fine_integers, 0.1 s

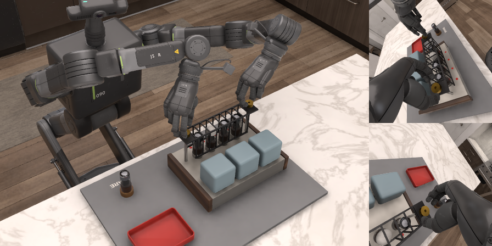R 529 -12 202, 0 0 -100, 45 -89 0, 34, tips 15 23 124, 24 71 125, 6 72 125, -10 40 66, -22 39 60. L 552 217 202, 0 0 -100, -5 100 0, 34, tips 15 -22 124, 24 -71 126, 7 -72 125, -10 -41 66, -21 -39 60. Base. Camera 1252 -612 1076, -57 47 -67, 64 77 -1
52903,-1226,20180,-30558,-7225,63,3385,1508,2263,12442,2360,7130,12516,603,7166,12494,-970,4017,6618,-2151,3929,5981,55168,21716,20223,-720,31389,33,3449,1517,-2210,12422,2354,-7129,12555,675,-7189,12528,-965,-4050,6621,-2145,-3936,5979,0,0,0

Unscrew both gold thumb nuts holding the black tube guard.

52874,-1264,19579,-30611,-7238,-35,3315,1503,2305,12442,2362,7098,12518,604,7134,12497,-976,3950,6613,-2047,3884,5989,55130,21678,19594,-723,31381,28,3370,1511,-2252,12422,2356,-7096,12556,676,-7102,12528,-971,-4077,6625,-2044,-3886,5987,-11,2,2
